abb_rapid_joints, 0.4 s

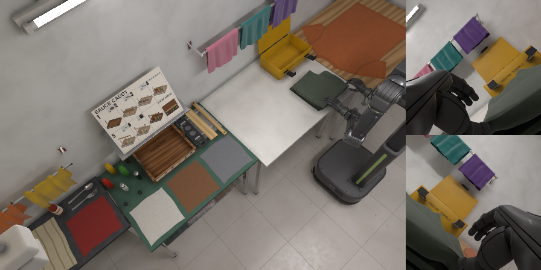R joints -2 30 -72 87 -90 -72 122, 350 -111 87, 76 0 -64, 64 0 76, 35, tips 12 16 104, 17 63 105, 3 64 105, -11 63 102, -23 66 91. L joints -4 27 -68 87 -92 -68 121, 357 91 89, 76 -1 -65, -65 1 -76, 35, tips 13 -16 105, 17 -63 106, 4 -63 105, -10 -64 103, -24 -65 92. Torso joints 924. Base. Camera -94 1340 1821, 42 -24 -87, -64 -76 -10
T_ROB_R: MoveAbsJ [-2.1,30.0,-71.9,87.5,-89.7,-71.8,122.4], vmax, fine, tool0;
T_ROB_R: g_MoveTo 35.0;
T_ROB_R: Set_thumb [12.3,15.8,104.4];
T_ROB_R: Set_index [17.4,63.2,105.4];
T_ROB_R: Set_middle [3.4,63.5,104.9];
T_ROB_R: Set_ring [-10.8,63.2,101.9];
T_ROB_R: Set_little [-23.2,65.6,91.4];
T_ROB_L: MoveAbsJ [-3.6,26.8,-68.1,86.7,-92.1,-67.9,120.7], vmax, fine, tool0;
T_ROB_L: g_MoveTo 34.9;
T_ROB_L: Set_thumb [12.6,-15.6,104.6];
T_ROB_L: Set_index [17.4,-62.9,105.5];
T_ROB_L: Set_middle [3.6,-63.3,104.9];
T_ROB_L: Set_ring [-10.1,-63.5,102.5];
T_ROB_L: Set_little [-23.7,-65.0,91.5];
Set_torso [923.6];
Set_base [0.0,0.0,0.0];

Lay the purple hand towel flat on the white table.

T_ROB_R: MoveAbsJ [-7.7,33.8,-64.9,102.4,-81.6,-65.0,109.4], vmax, fine, tool0;
T_ROB_R: Set_thumb [12.4,15.6,104.4];
T_ROB_R: Set_index [17.3,62.9,104.6];
T_ROB_R: Set_middle [3.4,63.6,104.9];
T_ROB_R: Set_ring [-10.8,63.3,101.9];
T_ROB_R: Set_little [-23.1,65.8,91.4];
T_ROB_L: MoveAbsJ [-6.2,33.7,-65.3,102.2,-81.3,-62.8,108.2], vmax, fine, tool0;
T_ROB_L: g_MoveTo 35.1;
T_ROB_L: Set_thumb [12.7,-15.4,104.6];
T_ROB_L: Set_index [17.4,-63.0,105.5];
T_ROB_L: Set_ring [-10.1,-63.6,102.5];
T_ROB_L: Set_little [-23.6,-65.2,91.5];
Set_base [0.0,-0.1,0.0];
